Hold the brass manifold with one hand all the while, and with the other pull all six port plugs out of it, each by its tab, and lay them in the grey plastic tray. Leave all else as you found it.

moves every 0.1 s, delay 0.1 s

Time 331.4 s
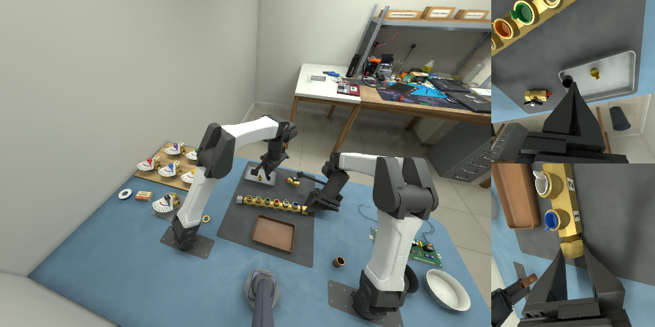C545 R563660332464585461512545588031 L528647370512599509432501574000

L500543511495493501500
L499534502
L499527497496497500500
L499522495
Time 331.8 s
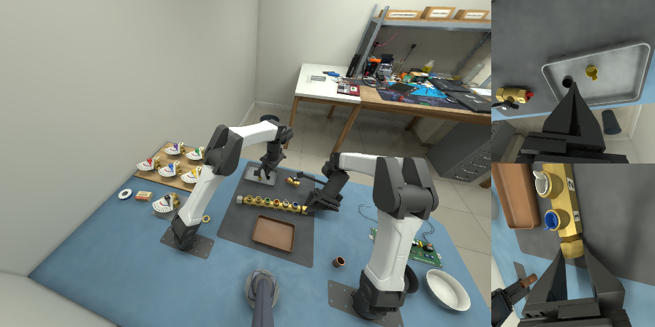C545 R563660332464585461512545588031 L528656375510599508428502569000

L500517497496498500500
hold
hold
L495504498497497503520
L490493497498496505500
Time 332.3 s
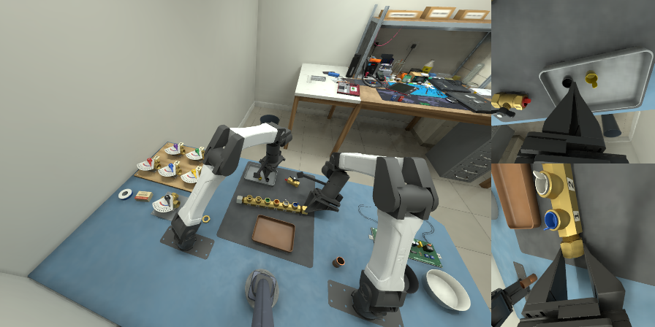C545 R563660332464585461512545588031 L528658375509599507428502569009

L496472495502494503500
L505451492506492499500
L515444486511490495500
L521443476513488492500
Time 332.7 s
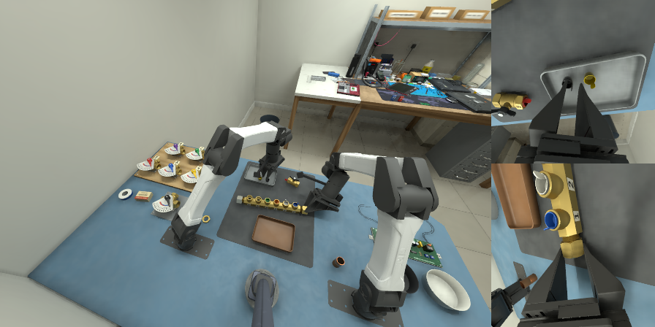C545 R563660332464585461512545588031 L527654373507599507425501566020

L522447459514487490500
L517456447513485489500
L507473439511485490500
L501486439510485490500
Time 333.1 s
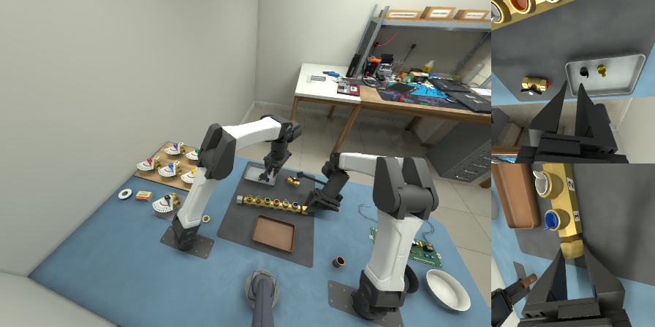C545 R563660332464585461512545588031 L533640358514597519420500560020

L497497445509488491500
L495504453508491492500
L496511469
L497516484505495495500
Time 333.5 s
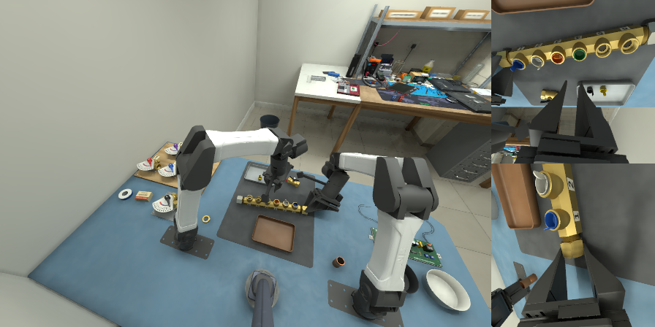C545 R563660332464585461512545588031 L530641341516596523417501556020

L499516495
L501513501504496496500
L503506503504497496500
L503501503
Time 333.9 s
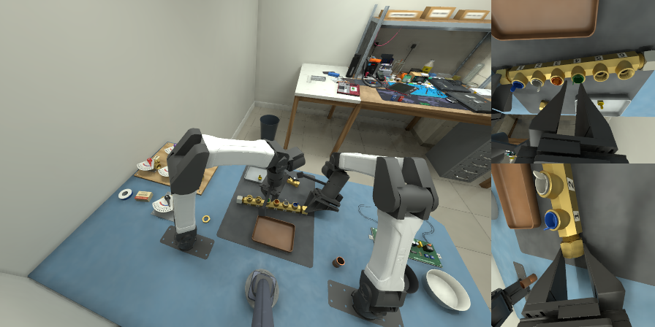C545 R563660332464585461512545588031 L528647337515596523415500553020

hold
hold
hold
hold
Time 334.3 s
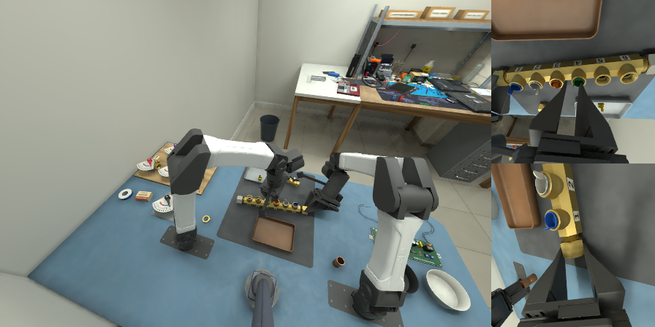C545 R563660332464585461512545588031 L528648338516596524415501553020

L501495502503499498480
hold
hold
hold
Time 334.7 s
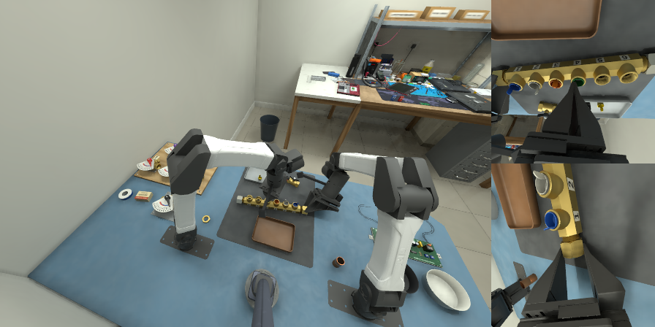C545 R563660332464585461512545588031 L528648338516596525415500553000

L502494501503500497500
L504488502503507495500
L507481503504515492500
L508477504504523491500
L510474504505529490500
L510472504505533490500
